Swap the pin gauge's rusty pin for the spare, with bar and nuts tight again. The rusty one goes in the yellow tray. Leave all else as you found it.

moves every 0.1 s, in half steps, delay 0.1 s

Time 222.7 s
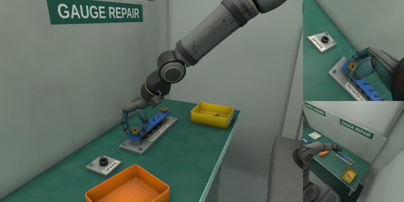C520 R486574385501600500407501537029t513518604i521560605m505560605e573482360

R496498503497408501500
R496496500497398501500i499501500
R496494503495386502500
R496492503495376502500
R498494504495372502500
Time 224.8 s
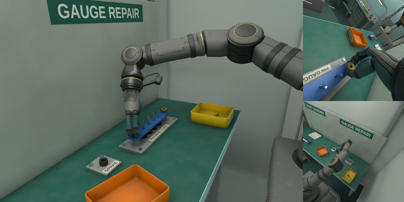C520 R486574386500600500481500402019t513523604i520556605m505554604e562517398

R501498498500628500500t505536482
R501498498500632500500t504533484i498484495
R502498496500630500500t504529487i498487496m499487495
R502500496500626500500t504523491i498492498m499491497
R501502498500620500500t504516495i499495499m499494498
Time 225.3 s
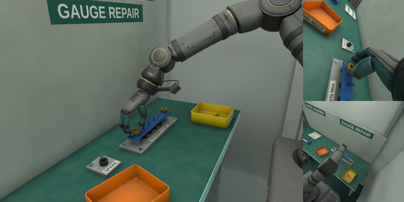C520 R486574386501600500408501460017t511524604i520554605m506554605e578496393

R501500498502610501500t504511497i499497499m499496499
R500498500501596503500t504508498i499498499m499497499e474458369
R498498499501586503500t504505499i499499499m500497499
R498498499499584502500t503506499i499498499m500496499e472492402
R496498498500588500500t503512497i499494499m500494498
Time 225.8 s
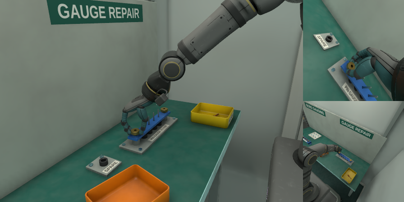C520 R486574386501600500404501530019t513524604i520556605m505555605e574483365

R496496498503594499500t504521493i499489497m500489496
R496496500504604500500t505531486i498484495m499484493
R496496500504616500500t505529487i498485495m499485494e447530450
R497498501504626500500t504527489i498486496m500486495
R497498501503630499500t503524490i498488496m501489496
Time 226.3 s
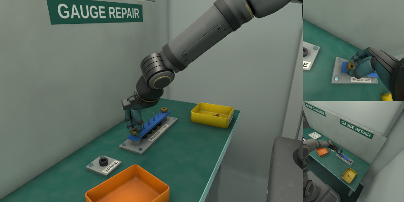C520 R486574386500600499458501591017t513525604i520555605m504553604e566485349

R497498501503632499500t503521493i499491498m501491497
R497498501501632498500t502516495i499494498m500494498
R498498499501632498500t502511497i499496499m500496499
R498498499501630498500t502508498i499498499m500497499
R498498499501600498500t503506499i499499500m500498499
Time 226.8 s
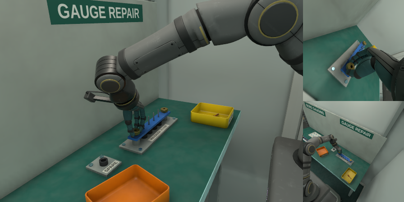C520 R486574386499600500553501585019t512523604i520555605m505554606e549500346

R498498499501556498500t503505499m500498499
R500498500
Rt503506499m500496499
Rt503507499i500497499
Rt502507498
